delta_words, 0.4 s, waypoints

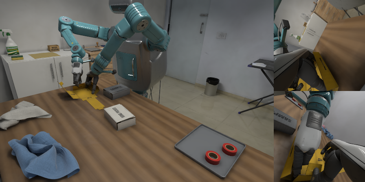R -324 371 881, 1 99 -16, 10 -16 -98, 32, tips 13 14 108, 16 78 108, 7 44 74. L -269 394 899, -24 95 -18, 60 1 -80, 59, tips 13 4 124, 14 -96 126, 6 -44 73. Base. Camera 408, 1 40 91, 100 -3 0

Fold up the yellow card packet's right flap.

R down 8 away 3 tipaway 4 close 3t505503498i500500500m500500500 L down 7 tipaway 0 close 2t502497500i502498500m500500501
